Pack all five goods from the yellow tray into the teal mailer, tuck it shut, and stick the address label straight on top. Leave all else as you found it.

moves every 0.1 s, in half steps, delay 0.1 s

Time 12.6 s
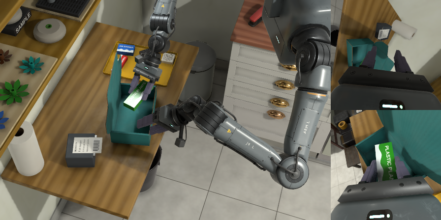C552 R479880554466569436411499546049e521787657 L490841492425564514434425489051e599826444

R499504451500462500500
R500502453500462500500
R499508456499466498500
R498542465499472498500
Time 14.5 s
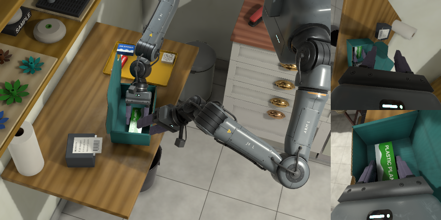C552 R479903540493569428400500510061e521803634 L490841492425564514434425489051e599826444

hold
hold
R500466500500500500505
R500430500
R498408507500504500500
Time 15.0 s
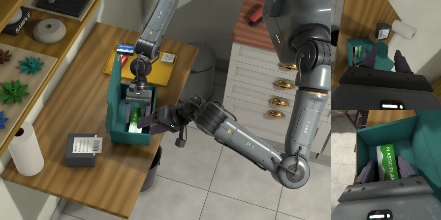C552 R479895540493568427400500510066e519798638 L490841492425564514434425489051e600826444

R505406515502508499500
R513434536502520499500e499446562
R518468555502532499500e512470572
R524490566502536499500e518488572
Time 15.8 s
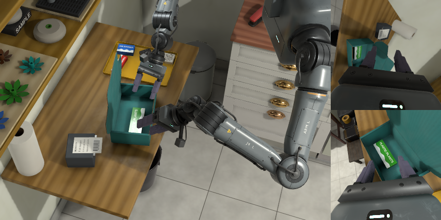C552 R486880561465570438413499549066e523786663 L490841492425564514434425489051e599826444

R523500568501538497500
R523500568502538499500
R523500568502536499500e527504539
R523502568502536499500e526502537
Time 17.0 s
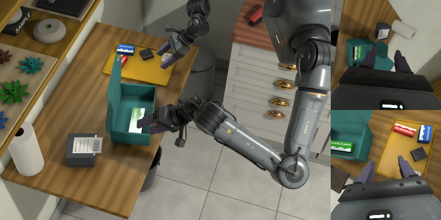C552 R503882610433573490485500599066e546793692 L490841492425564514434425489051e599826444

R526514571502538499500
R528516571501536497500
R528516566499536498500
R522512556500530500500
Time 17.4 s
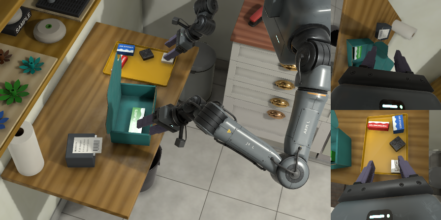C552 R510886626433574509514500599066e551795696 L490841492425564514434425489051e599826444

R516508539502520499500
R508504521502510499500
R503502508500504500500
hold
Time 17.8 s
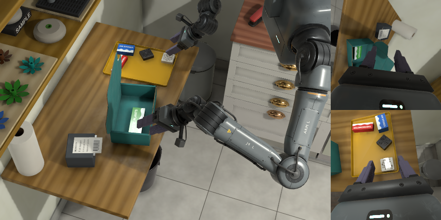C552 R512887631435574516524500597066e553795697 L490841492425564514434425489051e599826444

R499500498
R497504499
R486522503
R476538504500502500500
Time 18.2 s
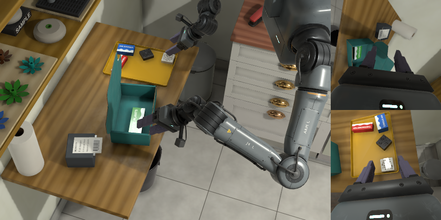C552 R510889632435574516524500597066e553796696 L490841492425564514434425489051e599826444

R480544503
R488544502
R492538503
R497534503
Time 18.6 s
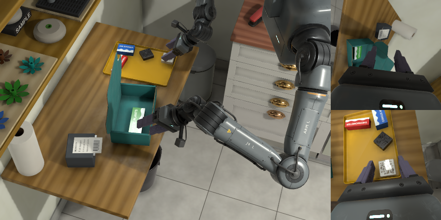C552 R507898632435574517525500597066e551800694 L490841492425564514434425489051e599826444

R501520502
R502506499
hold
hold
R500500500500500500497
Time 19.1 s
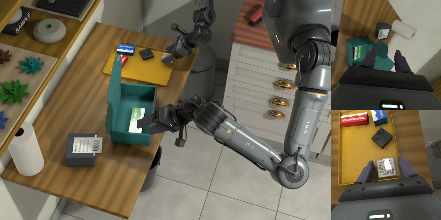C552 R507901632435574517525500597066e549802691 L490841492425564514434425489051e599826444

hold
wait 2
R500500500500500500497
hold
R500500500500500500497
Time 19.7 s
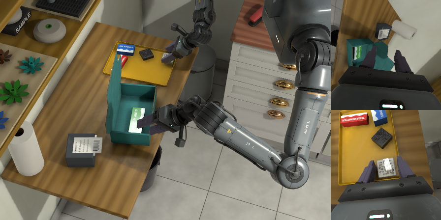C552 R507901632435574517525500597060e549802691 L490841492425564514434425489051e599826444

hold
R500500500500500500497
hold
R500500500500500500497
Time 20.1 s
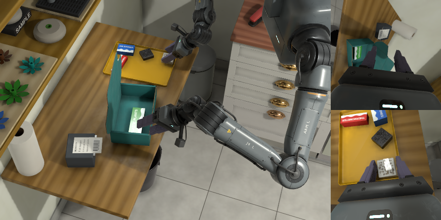C552 R507901632435574517525500597054e549802691 L490841492425564514434425489051e599826444

hold
R500500500500500500497
hold
R500500500500500500497
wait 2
R500468500
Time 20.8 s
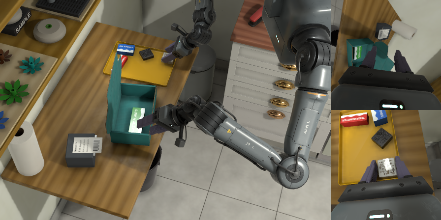C552 R507901632435574517525500597051e549802691 L490841492425564514434425489051e599826444

R499440498
R495442491e528490524
R492458479e524510513
R489462474500498500500e526522507
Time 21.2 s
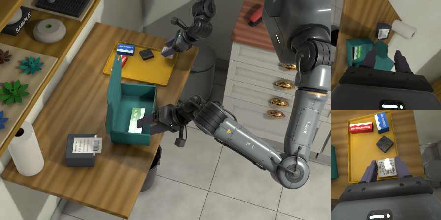C552 R506890630435574517525500597051e555800696 L490841492425564514434425489051e599826444

R487462475e534536505
R484468468500498500500e533556490
R476478451500498500500e526576473
R471480443500498500500e522586460
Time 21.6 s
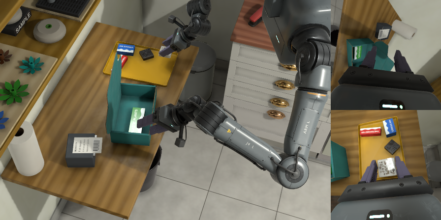C552 R503883622435574516523500597051e562812694 L490841492425564514434425489051e599826444

R468480435500498500500e515588448
R461478423501496502500e504586430
R456480410501496502500e485576418
R455482406500496500500e471558415
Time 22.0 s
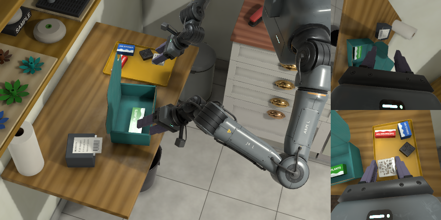C552 R495879605435574514521499598051e563832679 L490841492425564514434425489051e599826444

R455486406498496501500e458534413
R455492406499496503500
R456496408501494502500
R457498407500494500500
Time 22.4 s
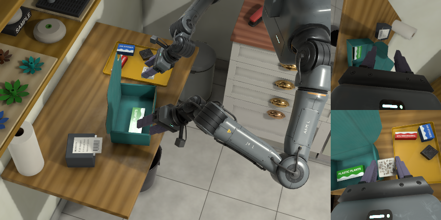C552 R486878587434574512518500598051e555836664 L490841492425564514434425489051e599826444

R457500407
R457500407500496500500
R457500405500494500500
R457502405498494501500
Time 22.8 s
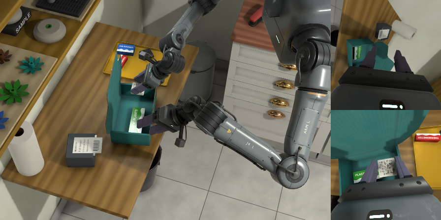C552 R476878565434574510514499599051e544835645 L490841492425564514434425489051e599826444

R457506407498496501500
R458510409500496500500
R464532424499496498500
R472566453
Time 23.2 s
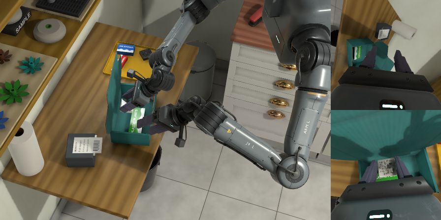C552 R466881543434574508511499599051e534827620 L489841492425564514434425489051e599826444

R480582482498498501500
R487576498
R492562503
R499546503
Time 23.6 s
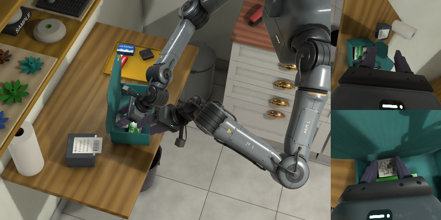C552 R462896541433574507510499599051e534825614 L490841492425564514434425489051e599826444

R502528499
R501514502
hold
hold
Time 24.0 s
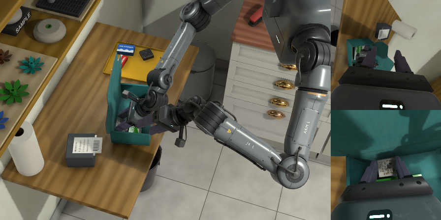C552 R462901541433574507510500600051e535826612 L490841492425564514434425489051e599826444

hold
hold
R500500500500500500512
hold
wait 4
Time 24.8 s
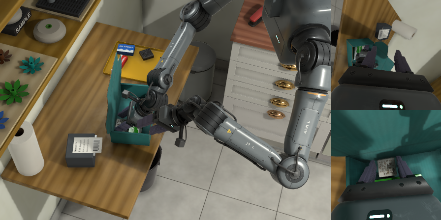C552 R462901541433574507510500600063e535826612 L490841492425564514434425489051e599826444

hold
hold
R504468499500500500503
R509436501e495504532
R513418512502498499500
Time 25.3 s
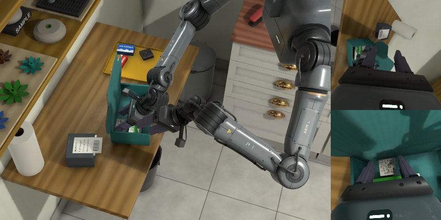C552 R463896541433574506510500600066e534825613 L490841492425564514434425489051e599826444

R519416527502496499500
R519440557500492500500
R522470588500486500500
R524490602500484500500
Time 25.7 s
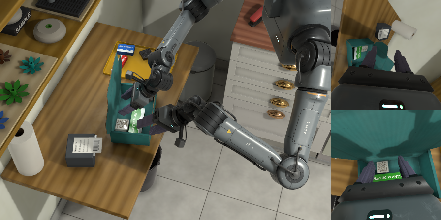C552 R467881550433574503505500600066e534828627 L489841492425564514434425489051e599826444

R523498602500484500500
R522500601502484499500
R524500602502484499500
R524500602500484500500
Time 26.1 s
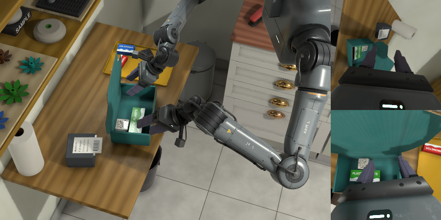C552 R473880575433574494490499600066e540826660 L490841492425564514434425489051e599826444

R524500600500486500500e538460610
R521502599499486498500
R523506598499484498500
R524510600500484500500
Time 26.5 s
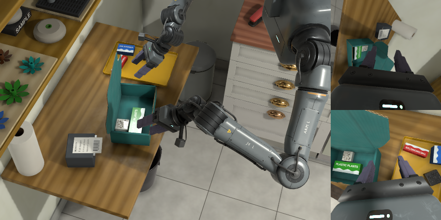C552 R477880595434574487480500598066e547818678 L490841492425564514434425489051e599826444

R524514600500484500500
R523518598500484500500
R523520598500484500500
R523522598500486500500
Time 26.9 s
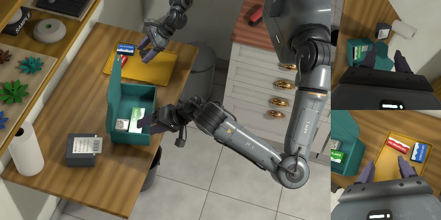C552 R483884620437574478467500594066e562802700 L490841492425564514434425489051e599826444

R521522592500486500500
R519520576500488500500
R514514555500492500500
R506508528500496500500
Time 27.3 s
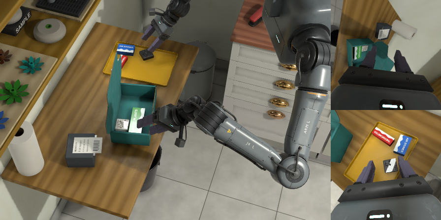C552 R488888637439574473458500591066e571794706 L490841492425564514434425489051e599826444

R501502508
hold
hold
R488522491
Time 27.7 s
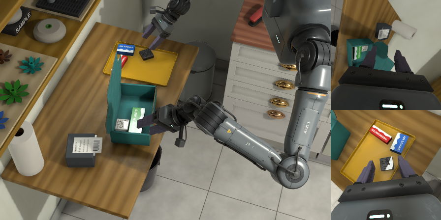C552 R488888638439574472458499591066e571794707 L490841492425564514434425489051e599826444

R479542484
R482548485
R489544493
R496540499
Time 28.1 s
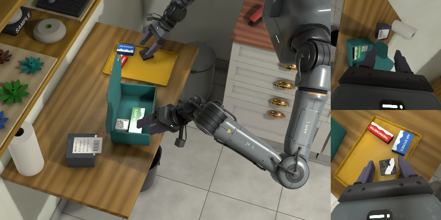C552 R484897636439574472458500591066e568800703 L490841492425564514434425489051e599826444

R500534500
R502520499
R500506500
hold
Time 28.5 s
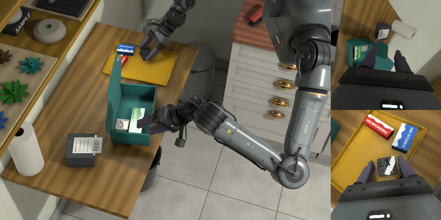C552 R484903636439574472458499591066e567805701 L490841492425564514434425489051e599826444

hold
R500500500500500500497
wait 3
R500500500500500500497
R500500500500500500497
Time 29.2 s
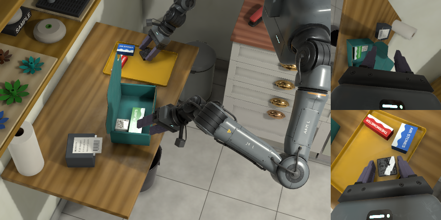C552 R484903636439574472458499591062e567805701 L490841492425564514434425489051e599826444

hold
R500500500500500500497
hold
R500500500500500500497
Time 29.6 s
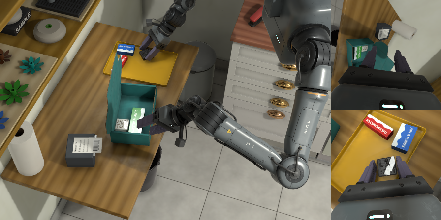C552 R484903636439574472458499591057e567805701 L490841492425564514434425489051e599826444

hold
R500500500500500500497
hold
R500500500500500500497
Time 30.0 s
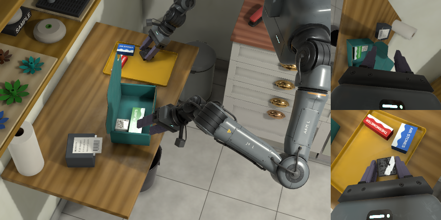C552 R484903636439574472458499591051e567805701 L490841492425564514434425489051e599826444

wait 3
R500500500500500500497
hold
hold
R500468500
R498434494
R492420477500504500500
R488422451500510500500
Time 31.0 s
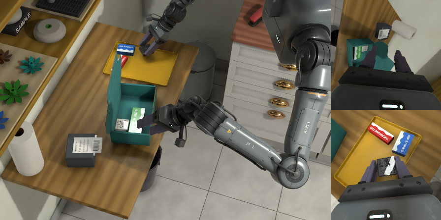C552 R484894635439574473459499591051e568801703 L490841492425564514434425489051e599826444

R483440425500514500500
R478460410500518500500e450534461
R477474402500520500500e438544446
R476478400500520500500
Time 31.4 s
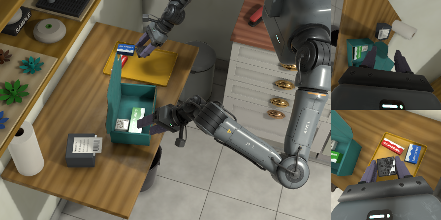C552 R479881615436574481472500596051e558805696 L490841492425564514434425489051e599826444

R479486401500520500500
R476492400500520500500
R476498400500520500500
R476500400500520500500
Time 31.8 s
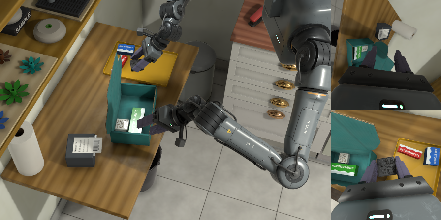C552 R474879592434574491487500599051e545818676 L490841492425564514434425489051e599826444

R479502401500520500500
R480504399500520500500
R479506401501520502500
R478514406501518502500
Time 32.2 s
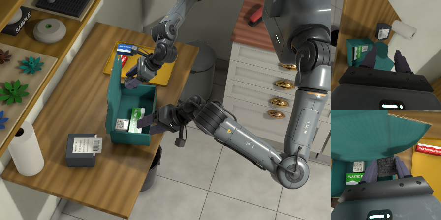C552 R469880570433574502503500600051e537827649 L490841492425564514434425489051e599826444

R481546430500514500500
R481576460500508500500
R485582488
R489572500498500501500
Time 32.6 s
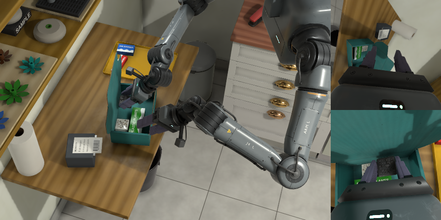C552 R465894559433574507510499600051e533826634 L490841492425564514434425489051e599826444

R495556504
R499540503
R501522502
hold
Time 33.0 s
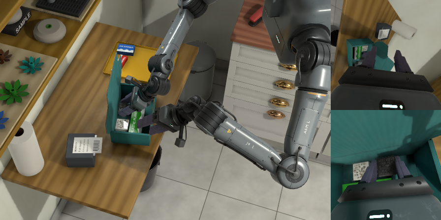C552 R464903560433574507510500600051e533826631 L490841492425564514434425489051e599826444

hold
hold
R500500500
R500500500500500500512
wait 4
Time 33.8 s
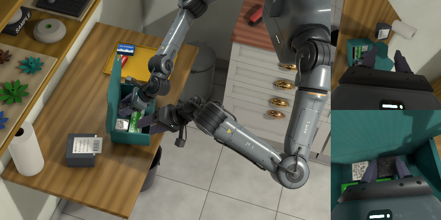C552 R464903560433574507510500600055e533826631 L490841492425564514434425489051e599826444

hold
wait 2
R504468501
R509432501
R510410505500498500500
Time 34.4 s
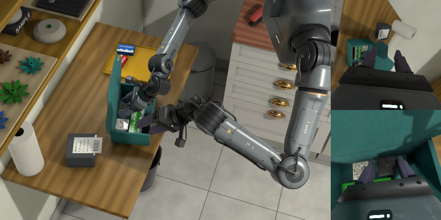C552 R465900560433574507510500600063e533826633 L490841492425564514434425489051e599826444

R514408516502492499500e515512546
R521432546502480499500
R527466573500470500500
R527486586500464500500
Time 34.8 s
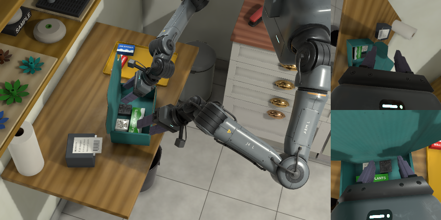C552 R468882564433574501502500600063e536827645 L490841492425564514434425489051e599826444

R523494585501462497500
R516500577501462497500
R508502574499462498500
R496500570499462498500
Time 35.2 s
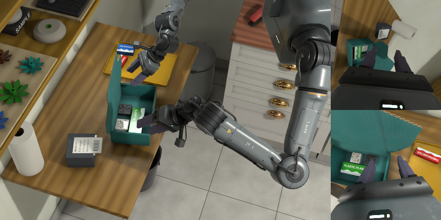C552 R473880585436575481470499595063e542814677 L490841492425564514434425489051e599826444

R484500566500462500500
R477502560500462500500
R474508556499462498500
R473512555499462498500
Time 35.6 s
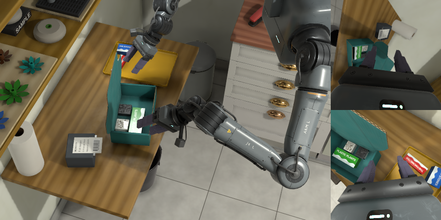C552 R470880597444575465447499585063e546807686 L490841492425564514434425489051e599826444

R473514555500462500500
R475518554500462500500
R474520552499462498500
R474520552499462498500
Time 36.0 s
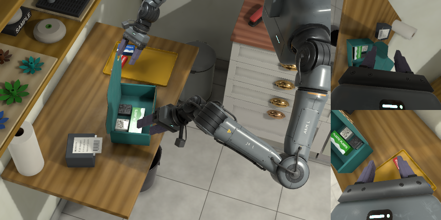C552 R464884611459575449422499563063e547802689 L490841492425564514434425489051e599826444

R475520549502464499500
R481518541502472499500
R485512529500480500500
R493506515500488500500
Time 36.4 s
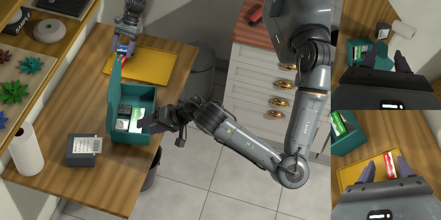C552 R459888621471576441410500543063e543801686 L490841492425564514434425489051e599826444

hold
hold
hold
R496522489500500500482
